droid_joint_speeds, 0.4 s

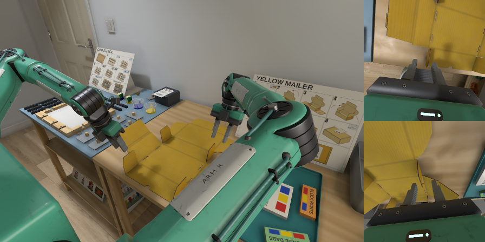R joints 106 17 -116 58 -50 94 -146, 687 -130 108, -34 9 -94, 1 -100 -10, 36. L joints 115 47 -106 137 87 -73 93, 433 144 109, 27 -11 -96, 2 -99 12, 36. Torso joints 477. Base. Camera 118 -372 562, 68 50 -53, 58 -81 -2

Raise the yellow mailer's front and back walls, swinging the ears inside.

[-0.06, -0.13, -0.01, -0.15, -0.01, 0.08, -0.01, 0.67, -0.03, -0.16, -0.01, 0.02, -0.09, -0.04, 0.16, 0.67, 0.000, 0.000, 0.000, 0.002]
